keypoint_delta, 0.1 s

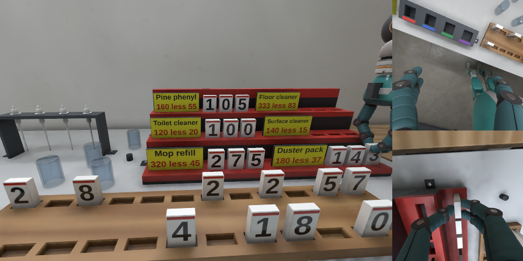R 398 149 362, 1 100 -4, 5 -4 -100, 7, tips 0 -12 145, 12 12 146, -12 12 146. L -390 -78 28, 0 100 0, 93 0 36, 126, tips 0 75 145, 12 -74 147, -12 -74 147. Base. Head -21 18. Camera 217, 0 31 95, 100 0 0

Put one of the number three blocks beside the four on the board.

R500503500500501493499501507t500512495i500491496m500491497 L500500500 B500500500
